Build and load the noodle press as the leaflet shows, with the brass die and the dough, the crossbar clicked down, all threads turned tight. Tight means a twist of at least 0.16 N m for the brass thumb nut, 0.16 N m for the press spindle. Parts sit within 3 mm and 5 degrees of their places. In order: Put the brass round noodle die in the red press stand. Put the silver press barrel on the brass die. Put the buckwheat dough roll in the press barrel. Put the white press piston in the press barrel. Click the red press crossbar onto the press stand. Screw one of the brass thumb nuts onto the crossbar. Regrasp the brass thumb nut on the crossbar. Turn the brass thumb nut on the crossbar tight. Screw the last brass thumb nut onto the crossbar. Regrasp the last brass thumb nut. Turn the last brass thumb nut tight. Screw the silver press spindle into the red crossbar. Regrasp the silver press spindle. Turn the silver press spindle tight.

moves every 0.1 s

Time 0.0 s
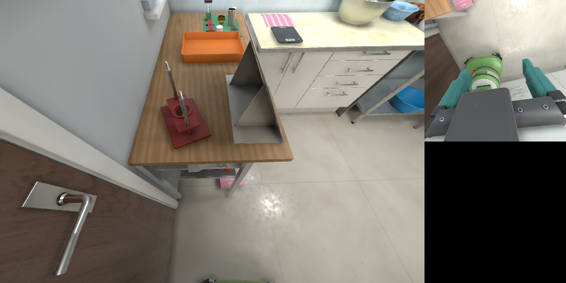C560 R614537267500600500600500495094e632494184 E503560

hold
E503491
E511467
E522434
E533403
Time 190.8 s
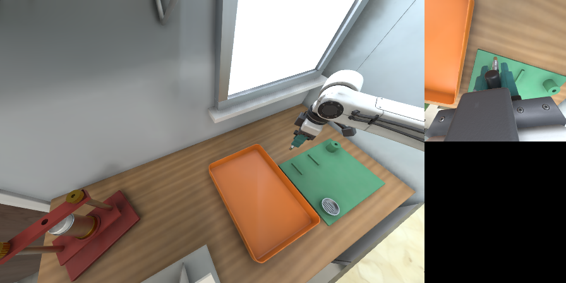C555 R581613329500600500557500582021e628545257 E494554

R447499480500484500500e491501513
R447499479500484501500e489503515
R447499478500485501500e486503518
R448499477500485500500e484502520
R448498476500485500500
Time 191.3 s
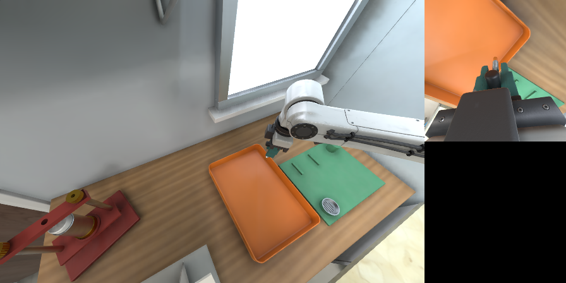C555 R550612316500600501528499596021e621545266 E494554

R449497476499484500500
R449497475499484500500
R449497475500485500500
R449497474500485501500e469501526
R449496473500484501500
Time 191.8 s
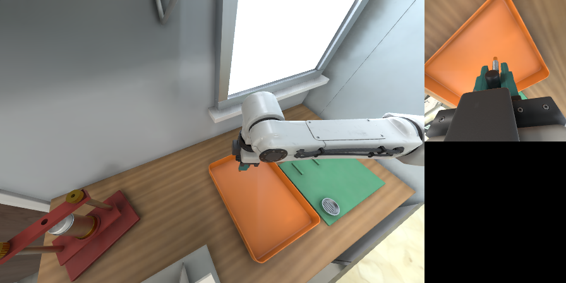C555 R523611303500600500499500600021e607547279 E494554

R450495473500484500500
R450494473500485500500
R451494472500485500500
R451494471500484500500
R451493472499484501500e450496520
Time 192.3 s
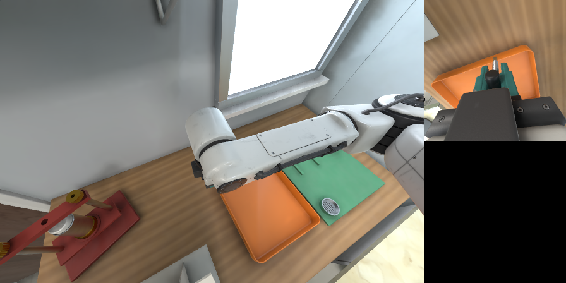C555 R496608288500600500470500595021e584548293 E494554

R452492472499485501500
R452491471500485500500
R451491470500484500500
R452490471500484500500
R452489472500485501500
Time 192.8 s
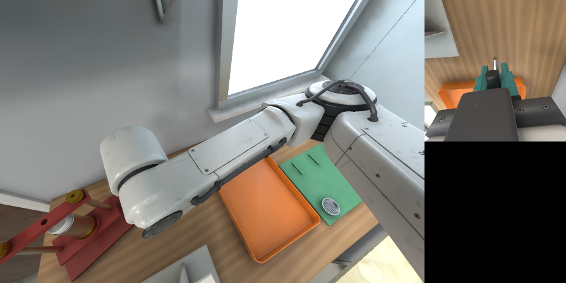C555 R470603272501600500444500583021e554546300 E494554

R452488471500485501500e443491499
R453487471500485500500e444489496
R453486472500484500500e444489492
R452485472500484501500e447490489
R452484473500485501500e449488486
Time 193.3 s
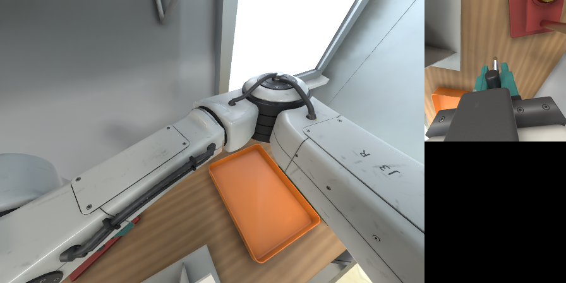C555 R444596257500600500423500563021e524541296 E494554

R453482474500485500500
R453480476500484500500
R452478479500484501500
R452476482500485501500
R453474490500485500500e461480474
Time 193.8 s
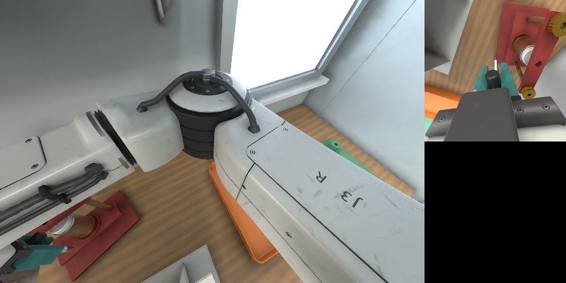C555 R421587247500600500409500541021e498534285 E494554

R456472500500485500500e466478475
R464476514500487501500e478484482
R474483526500490501500e488489489
R484493531500495501500e495494496
R492502528
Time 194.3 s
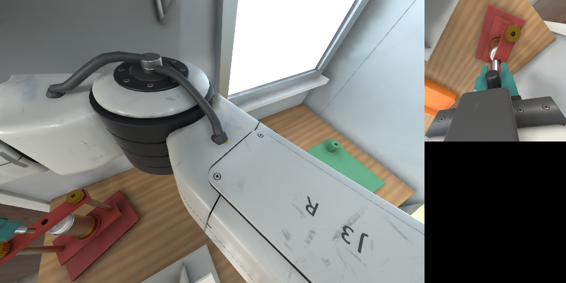C555 R404577256500600499402500522021e487527276 E494554

R497503517
R500503506
hold
hold
hold
R501504500
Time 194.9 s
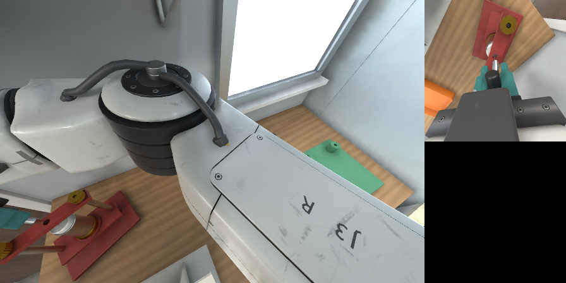C555 R403579259500600500402500522021e487528277 E494554

R501508501
R501511501
R501511500
R501511499
R500510500
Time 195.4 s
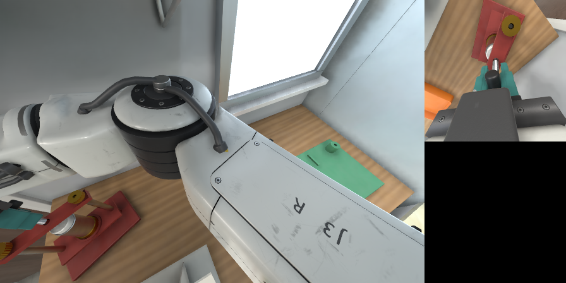C555 R404585259500600500402500522021e488531277 E494554

R500506500
hold
hold
R501502500500511500500
R501502500500524500500
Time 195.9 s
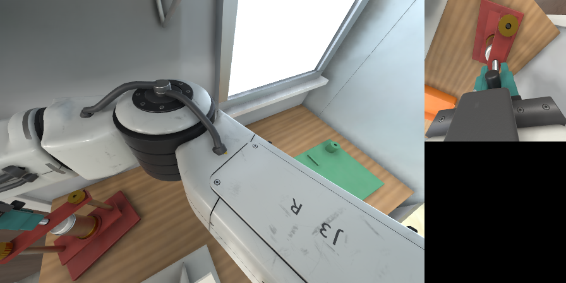C555 R403585260500600500405500532021e488532277 E494554

R501502500500538500500e499501500
R501502500500548500500
R500502500500553500500e500501500
R500501500500555500500
R500501500500555500500
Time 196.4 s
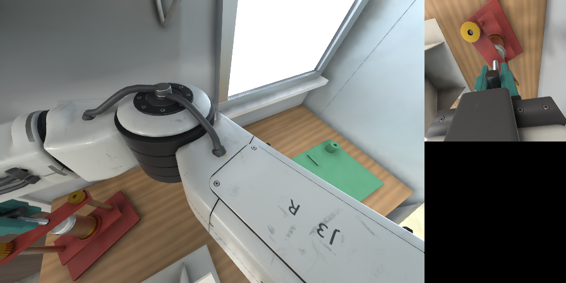C555 R403586259500600500466500594021e488533277 E494554

R500501500500555500500e501503500
R500501501500555500500
R500501501500555500500
R500501501500555500500e501503500
R500501501500555500500
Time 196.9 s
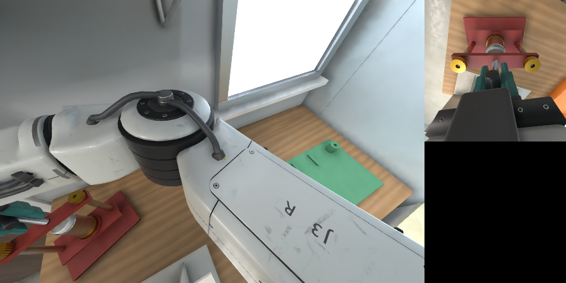C555 R403586259500600500561500579021e487535276 E494554

R500501501500555500500e501503500
R500501501500555500500
R500501501500555500500e499505499
R500500501500555500500
R500500502500555500500e501502500
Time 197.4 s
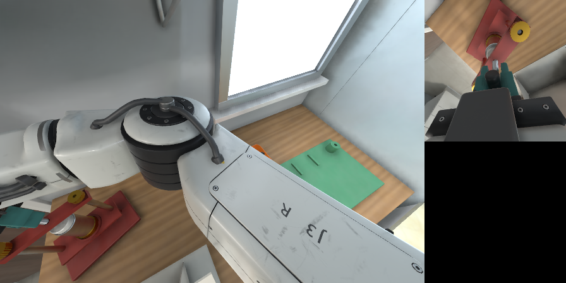C555 R403586259500600500600500491021e487537276 E494554

R500500502500555500500
R500500502500555500500
R501500502500552500500e501505500
R501500502500533500500
R501500501500513500500
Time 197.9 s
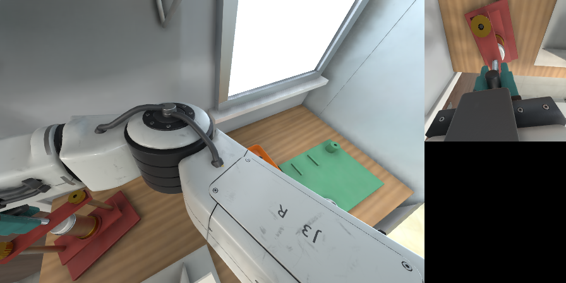C555 R403586260500600500564500423021e487539276 E494554

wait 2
R501500502500500500540
R501500502500500500540
R501500502500500500540
R501500502500500500540
R500500501500500500540
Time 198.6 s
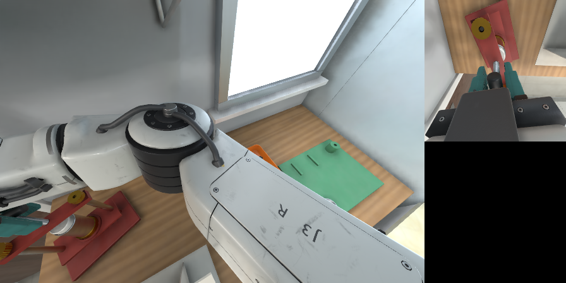C555 R403586260500600500563500423037e487539276 E494554

R500500499500500500537
hold
hold
hold
hold
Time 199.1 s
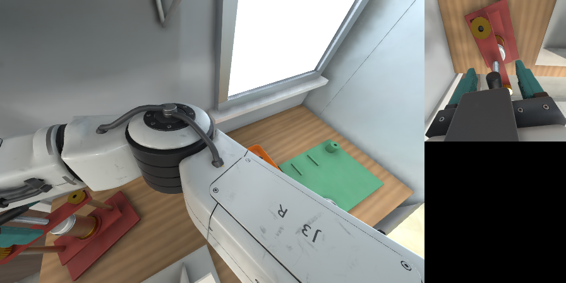C555 R403586260500600500563500423070e487539276 E494554

R500499500500496500500
R500499499500477500500
R500499499500456500500e501496501
R500500499500446500500
R500500500500444500500e502494502
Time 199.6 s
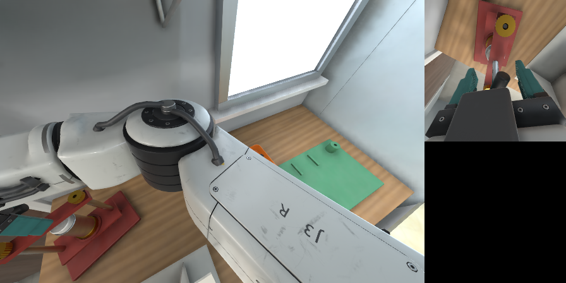C555 R403586260500600500597500476070e487538276 E494554

R500500500500443500500
R500499500500443500500
R500499500500444500500e500494501
R500499500500444500500
R501499500500444500500
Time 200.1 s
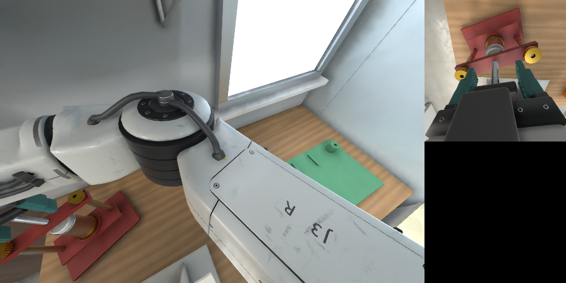C555 R403586260500600500570500572070e487535276 E494554

R501501500500443500500e499495501
R500500500500443500500
R500499500500444500500
R500499500500444500500e499497500
R500500500500443500500
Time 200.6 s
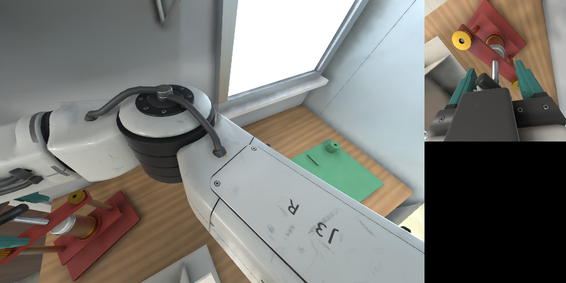C555 R403586260500600500472500596070e488534277 E494554

R500499500500443500500
R501500500501444500500e501496501
R500500500501444500500
R500500500500443500500
R500500499500443500500e499498500
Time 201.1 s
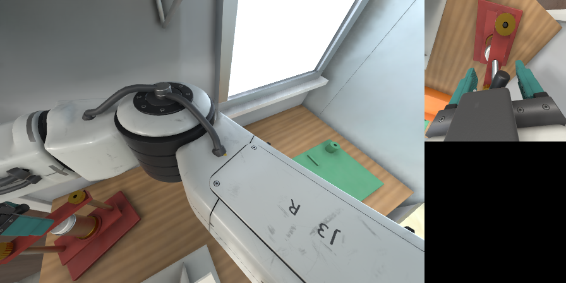C555 R403586260500600500403500524070e488533277 E494554

R500499500500444500500
R500499500500444500500e499495500
R500500500500444500500
R501499500500443500500
R501499500500443500500e499499500
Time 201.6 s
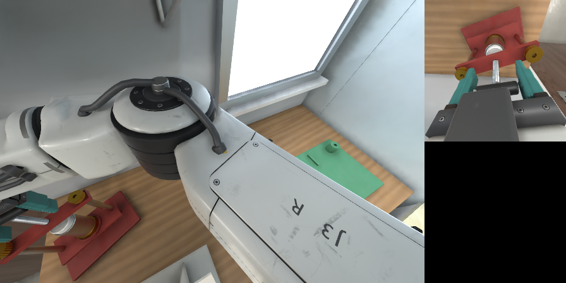C555 R403586260500600500431500428070e488531277 E494554

R500499500500444500500
R500500500500444500500e500498500
R500501500500443500500
R500499500500447500500e500497500
R500499499500467500500
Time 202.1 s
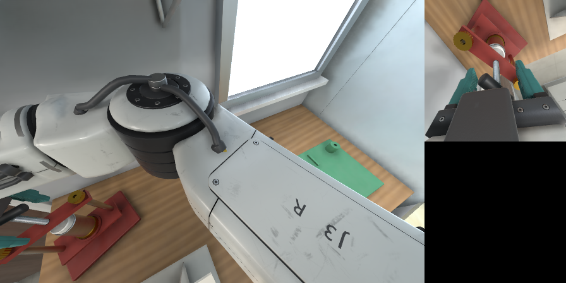C555 R403586260500600500522500402070e488531277 E494554

R500500499500488500500
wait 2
R500499500500500500460
R500499500500500500460
R500499500500500500460
hold
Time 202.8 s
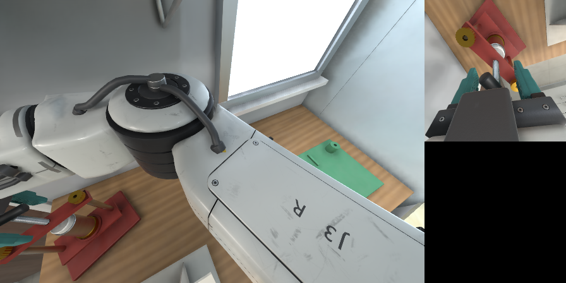C555 R403586260500600500526500403060e487530277 E494554

R501500500500500500460
R501500500500500501460
R500500500500500501460
R500499500500500500463
hold
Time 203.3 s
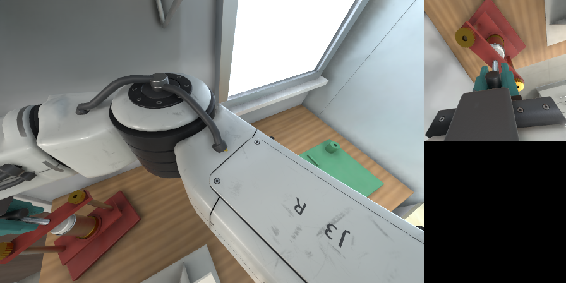C555 R403586260500600500526500404022e488531277 E494554

hold
R500500501500504500500
R500500501500524500500
R500500501500545500500e500501500
R500500501500555500500
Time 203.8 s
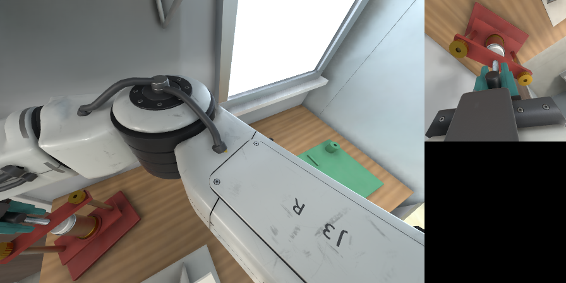C555 R403587259500600500483500401021e488531277 E494554

R500500501500557500500e500500500
R500500501500557500500
R500500501500557500500e500501500
R500500501500557500500
R500500501500558500500e500501500
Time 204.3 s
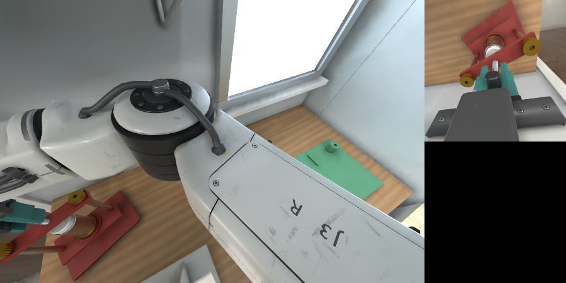C555 R403586259500600500411500455021e488532277 E494554

R500500501500558500500
R500500501500557500500e500501500
R500500501500557500500
R501500501500558500500e502502501
R501500501500558500500
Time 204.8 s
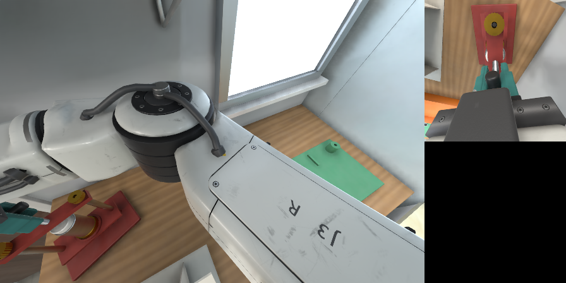C555 R403586259500600500423500564021e488533277 E494554

R501500501500557500500e502501501
R501500501500557500500
R501500501500557500500
R501500501500558500500e502502501
R501500501500558500500
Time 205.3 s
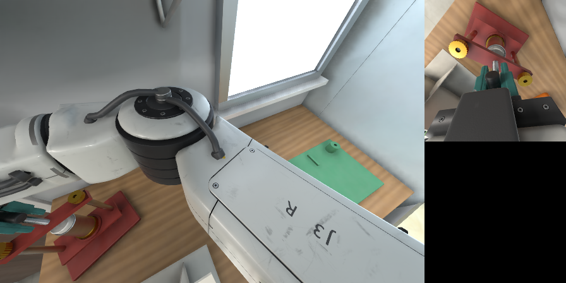C555 R403587259500600500506500600021e487534276 E494554

R501500501500557500500
R501500501500557500500e500505500
R501500501500557500500
R501500501500557500500e499502500
R501500500500558500500
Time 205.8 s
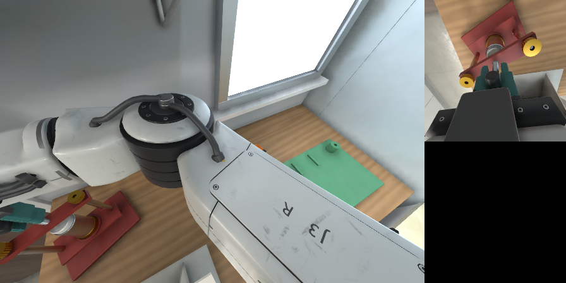C555 R403586260500600500589500545021e487536276 E494554

R501500500500558500500
R501500500500557500500e500503500
R501500500500556500500
R501500500500556500500
R500500500500553500500e500504499
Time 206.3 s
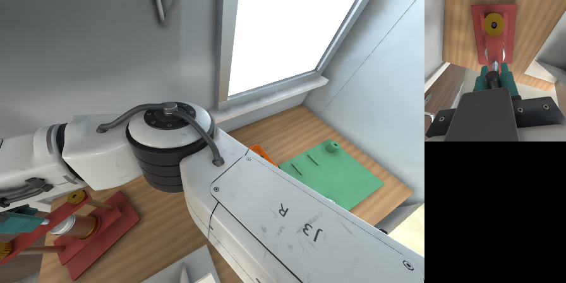C555 R403587260500600500577500437021e487539276 E494554

R500500500500534500500
hold
R500500501500502500500
hold
R500500500500500500540
R500500500500500500540
R500500500500500500540
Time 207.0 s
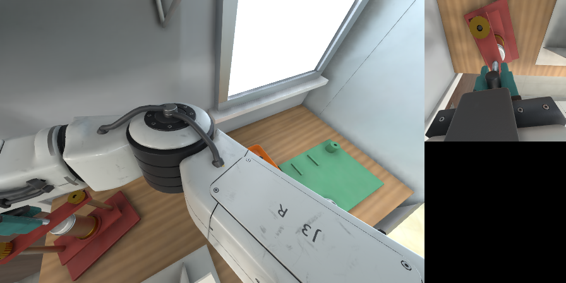C555 R403587260500600500563500422021e487539276 E494554

R500500500500500500540
R500500501500500500540
R500499500500500500540
hold
hold
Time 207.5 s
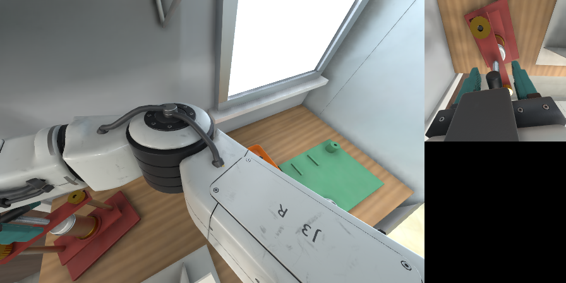C555 R403587260500600500563500422061e487539276 E494554

hold
hold
hold
hold
R501500500500496500500
R501500500500477500500
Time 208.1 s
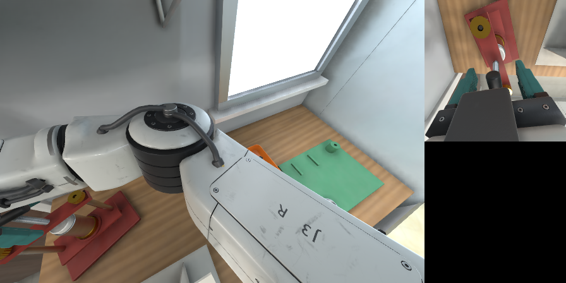C555 R403587260500600500565500424070e487539276 E494554

R500500500500456500500
R500499500500445500500e500494501
R500499500500443500500
R500499500500444500500e500494501
R500501500500444500500
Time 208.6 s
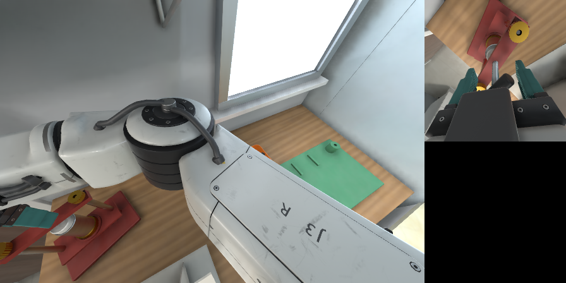C555 R403587260500600500600500507070e487537276 E494554

R500500500500444500500e500493501
R500499499500443500500
R500499500500443500500
R501500500500444500500e501498501
R501500500500444500500
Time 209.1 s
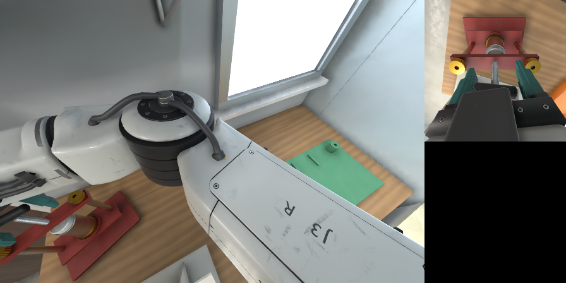C555 R403587260500600500544500590070e488535276 E494554

R500499500500443500500e499496500
R500500500500443500500
R500499500500444500500e499495500
R500499500500444500500
R500499500500443500500e500497500
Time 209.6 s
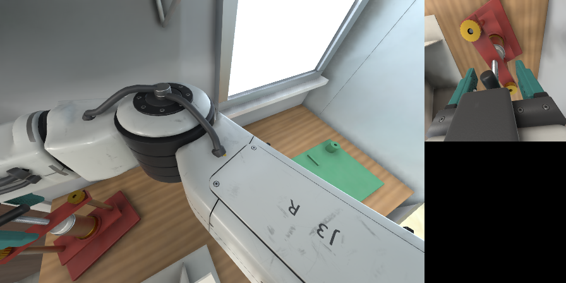C555 R403586260500600500444500583070e488533277 E494554

R500500499500443500500
R500500500500444500500e500497500
R500500500500444500500
R500499500500444501500e500497501
R500500499500443500500
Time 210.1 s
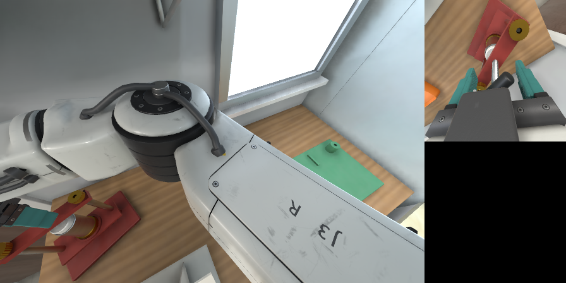C555 R403587260500600500400500493070e488532277 E494554

R501500500500443500500e501495501
R501500500500444500500
R500498500500444500500
R500499499500443500500e500498500
R500500500500443500500
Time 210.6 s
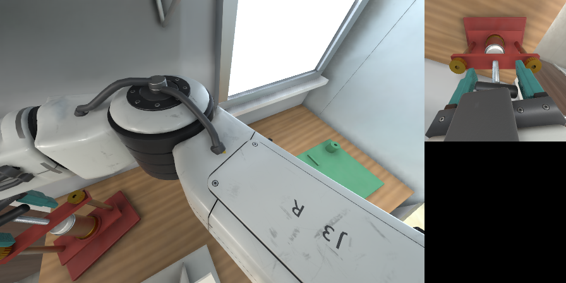C555 R403586260500600500456500410070e488530277 E494554

R500500501500444500500
R500500500500448500500e502497501
R500500499500467500500
R500499500500487500500
hold
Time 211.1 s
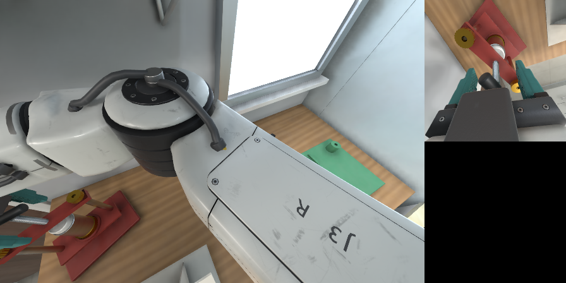C555 R403586260500600500526500404070e487529277 E494554

hold
R501499500500501500460
R500500499500501500460
R500500500500500500460
hold
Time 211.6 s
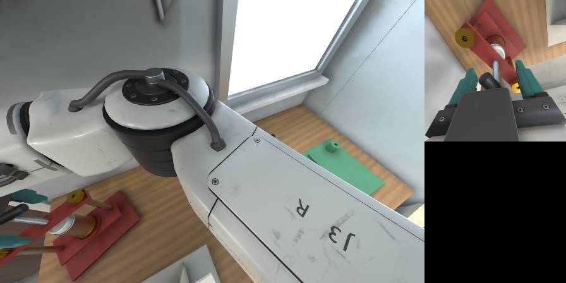C555 R403586260500600500526500403067e487529277 E494554

hold
R500499499500500500460
R500499499500500500460
R500499500500500500460
R500500500500500500464
